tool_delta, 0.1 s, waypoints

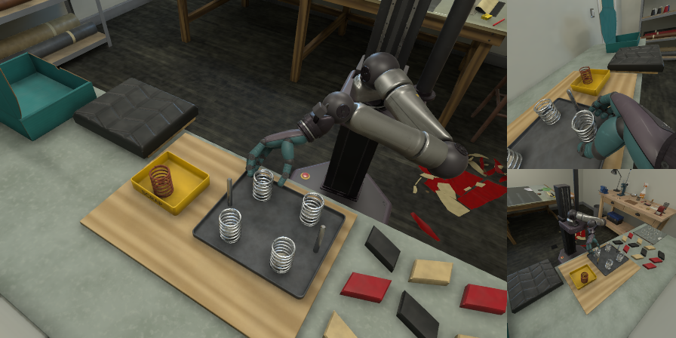R 53 617 556, -27 66 -70, -93 1 38, 62, tips 15 8 124, 21 85 126, 3 85 125, -12 86 122, -27 87 109. Base. Camera 689, 3 73 68, 100 -4 0

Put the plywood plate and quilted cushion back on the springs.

R502501491500500500506t500495500i500505500m501505501r500505500l500505499 B500500500
